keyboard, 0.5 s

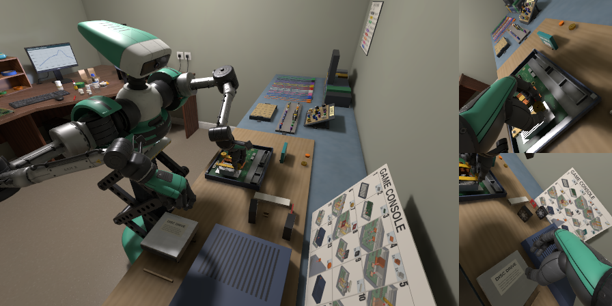R -154 481 457, 0 100 0, 100 0 8, 32, tips 15 23 125, 23 71 126, 6 70 126, -10 40 66, -22 39 60. L 29 565 760, 0 100 1, -51 1 -86, 18, tips 14 -30 124, 23 -63 125, 6 -63 124, -10 -40 63, -21 -39 56. Base. Camera 644, -1 55 83, 100 1 0

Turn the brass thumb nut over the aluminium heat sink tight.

R> x1 L> w1 e48 x16 thumb 0 -1 0 middle 0 1 0 ring 0 0 -4 little 0 0 -3
